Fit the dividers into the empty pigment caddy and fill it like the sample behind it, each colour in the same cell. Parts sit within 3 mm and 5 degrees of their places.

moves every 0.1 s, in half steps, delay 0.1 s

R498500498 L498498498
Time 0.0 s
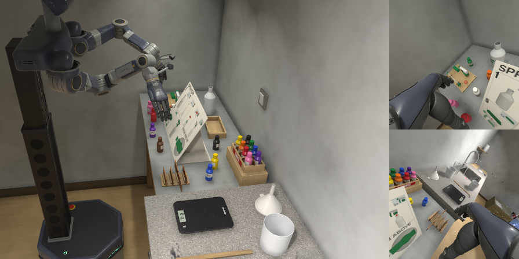C532 R476686583509599505545500411096t515488623i521606624m504606625r487607622l472604602e395677623 L466698690512599493490494401096t515512623i521394624m504394625r487393622l472396602e402634720

hold
Li501500500r500511501l500502501
Li502500500m501500500r500542494l502524507
Lm502500500r502564467l506554496
Li502500500r503553447l507562468
Lr502525453l504540454
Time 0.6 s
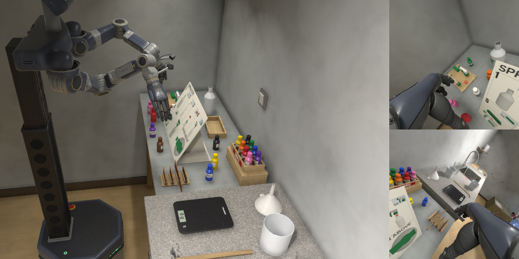C532 R476686583509599505545500411096t515488623i521606624m504606625r487607622l472604602e395677623 L466698690512599493490494401096t515512623i523395624m505394625r488435615l474421609e402634720

Lr501504475l502513464
hold
Lt500499500i500501500m500501500r500500497l501499494
R500504482503500496500 L498504482500504498500t500491501i500512501m500509500
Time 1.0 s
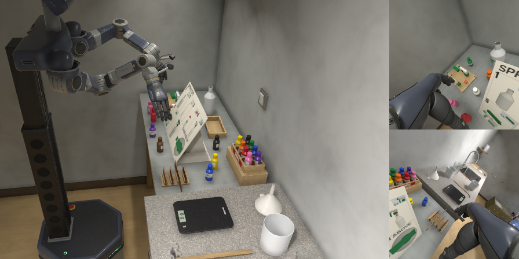C532 R476686583509599505545500411096t515488623i521606624m504606625r487607622l472604602e395677623 L466698690512599493490494401096t515512623i524395624m506394625r490460568l478461564e402634720

R501514460503502492500 L501512460501508496500t500489501i500515501m500512500
R505524432506504487500 L503520432499512496500t500485501i500514500m500512500l500500499
R509534408506504483500 L507526408497516494500t500487500i500512500m500512500e541518465
R510540396509504481500 L506532396497518492500t500487500i500512500m500512500e546518456
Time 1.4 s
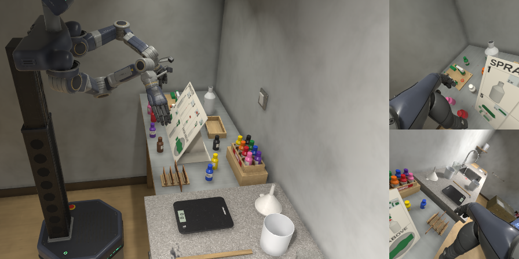C532 R477689576515599507544500410096t515488623i521606624m504606625r487607622l472604602e396680620 L467701682514599492485494401079t515501624i524409625m506405625r490460566l479461560e406637717

R511542392509504479500 L506532394499520492500t500486500i500513500m500512500e549524448
R508540394507504479500 L506532394499518490500t500487500i500512500m500512500e550528444
R502540395507506477500e513518480 L504532394497516490500t500489500i500512500m500512500e547528438
R496544395509506477500e520538458 L504532394497514492500t500491500i500512500m500512500e544530431
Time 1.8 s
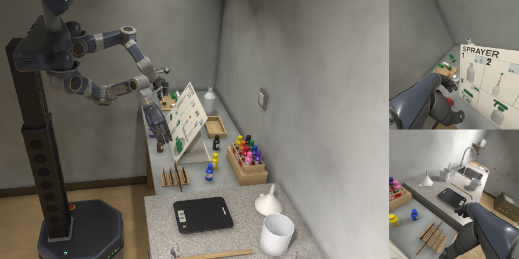C532 R480698553529595512541499409096t515488623i521606624m504606625r487607622l472604602e400688614 L469708659519597488471494405048t515485624i524424625m506419625r490460566l478461560e416641706

R492544396509506477500 L505530394497514492500t500491500i500505500m500512500e540530429
R486546395509506479500 L505532394497516490500t500491500i500505500m500505500e537524422
R480546396509504477500 L506532394498518488500t500497500m500505500
R473546399507504477500 L508532396498518488500t500497500
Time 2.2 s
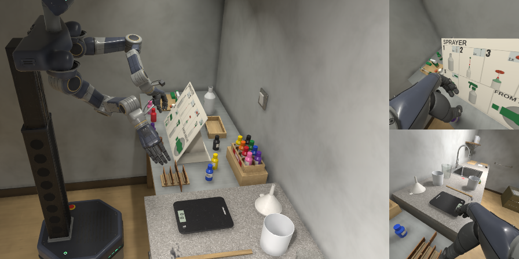C532 R480708531545588517537499407096t515488623i521606624m504606625r487607622l472604602e405696604 L471715636524596484460495409025t515474624i524434625m506433625r490460566l478461560e425647690

R469546403507506477500 L506534398498522488500t501493498i499504499m500506499r500500499l500500499e518526426
R465548404509506479500 L507536402496526487500t500499500i500501500m500501500r500499500e514518429
R460548406509506479500 L511536409494528485500t501492498i499504499m500504498r500499499
R460546410509506477500 L508530426496524487500t499502501i500498500m501499500r500500501l501500500
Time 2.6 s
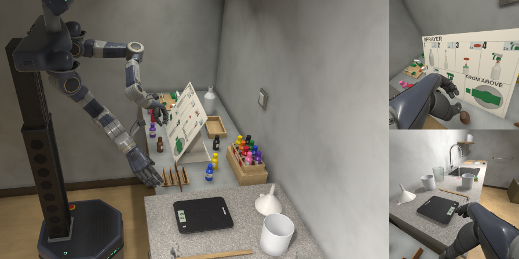C532 R474718509559578521534499406096t515488623i521606624m504606625r487607622l472604602e404706590 L473723613530593478445498417015t516468624i523438625m506437625r490460566l478461559e430653674

R461544414507504477500 L505518452497518492500
R465536429506504483500 L501510476497510494500
R472524452504504488500 L501504490
R485512476501502492500 L500500498t500501500
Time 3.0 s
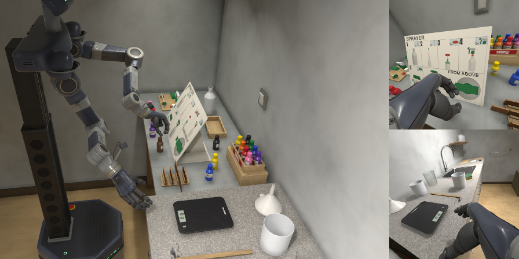C532 R467727492570568523531500405096t515488623i521606624m504606625r487607622l472604602e399713575 L475727601532590472434500425017t515469624i523437625m507437625r490460566l479461559e430657667

R495504493 L498498500
hold
hold
hold
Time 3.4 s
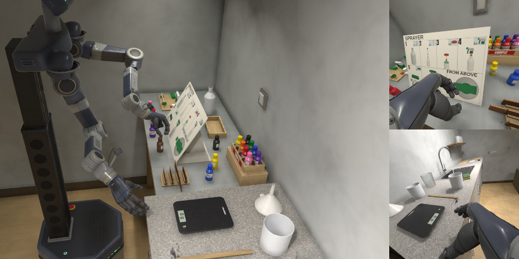C532 R465729487573564523530500405096t515488623i521606624m504606625r487607622l472604602e398713573 L475728600533590471434500425019t515470624i523436625m507437625r490460566l479461559e430657666

hold
hold
R498496502 L495498503
R497494504
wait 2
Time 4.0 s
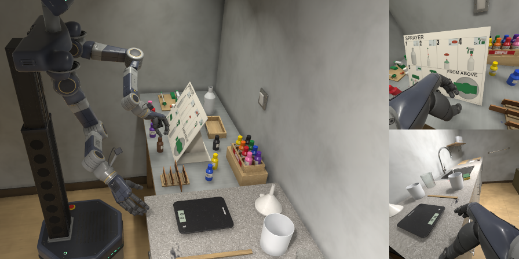C532 R465729487573564523530500405096t515488623i521606624m504606625r487607622l472604602e398713573 L475728600533590471434500425019t515470624i523436625m507437625r490460566l479461559e430657666

hold
B502502496
B506507487
B513514474
B519520461
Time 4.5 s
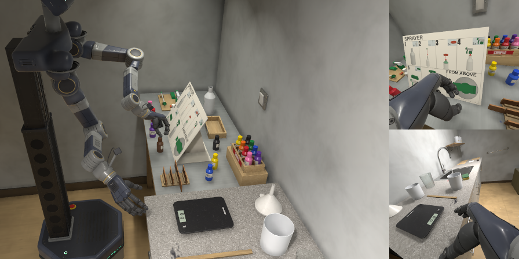C532 R464729486573564522528500404096t515488623i521606624m504606625r487607622l472604602e398713574 L475728599533590471433501426019t515470624i523436625m507437625r490460566l479461559e432657666

R501498506500500500500 B525525449
B530530440
B534534433
B537536428
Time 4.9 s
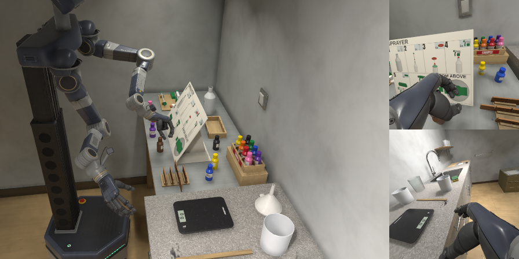C532 R455729483576564513516500401096t515488623i521606624m504606625r487607622l472604602e402713579 L481728594529590467424500435019t515470624i523436625m507436625r490460566l479461559e448657666

B538537425
R498498502 B538537425
B536535428
B534533433
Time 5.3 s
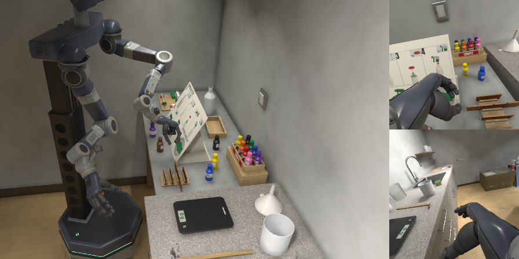C532 R437729481576564494492500400096t515488623i521606624m504606625r487607622l472604602e408713586 L489728582520590461411500455019t515470624i523436625m507436625r490460566l479461559e472657661

B530530439
B526526448
B520520459
B514514472
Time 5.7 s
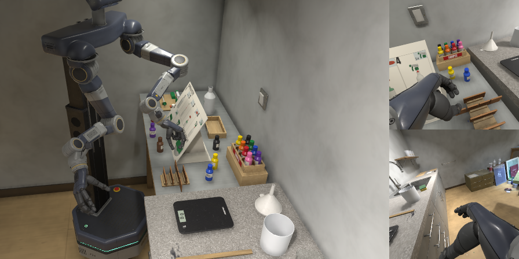C532 R424729482574564479473500404096t515488623i521606624m504606625r487607622l472604602e414713591 L493728572512590458404500473019t515470624i523436625m507436625r490460566l479461559e491657652

B507508485
hold
hold
hold
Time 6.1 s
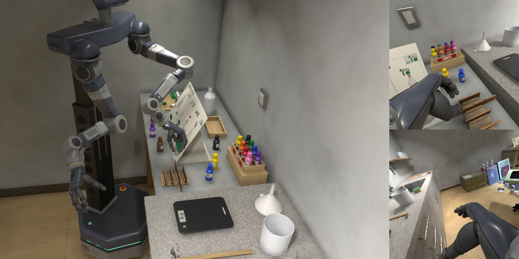C532 R420729483573564475468500405096t515488623i521606624m504606625r487607622l472604602e416713592 L494728569510590457402500478019t515470624i523436625m507436625r490460566l479461559e497657648

hold
hold
hold
hold
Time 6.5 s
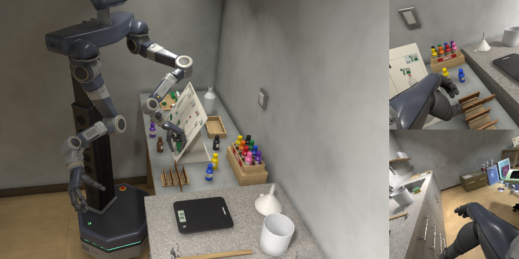C532 R419729483573564476468500405096t515488623i521606624m504606625r487607622l472604602e416713592 L494728568510590457402500478019t515470624i523436625m507436625r490460566l479461559e496657649

hold
hold
R499498503 L497518504
L500538504
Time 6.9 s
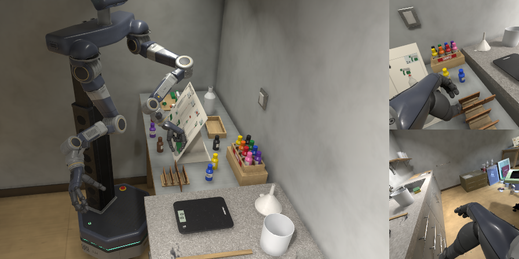C532 R419729483573564476468500405096t515488623i521606624m504606625r487607622l472604602e416713592 L494728568510590457402500478019t515470624i523436625m507436625r490460566l479461559e496657649

L500548504
L498550505500500500500e489522492
L497552506503500501500
L497550504
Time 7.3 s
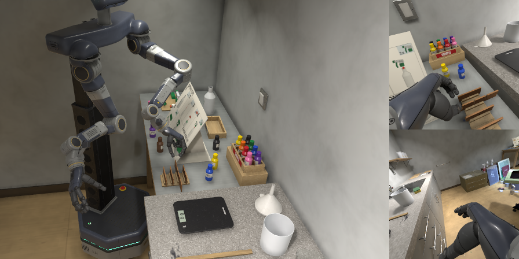C532 R420729483573564476468500405096t515488623i521606624m504606625r487607622l472604602e416713592 L494738569510590458402500478019t515470624i523436625m507436625r490460566l479461559e495662648

L498546505
L498540505
L499534503e487516493
L499528503e489510492
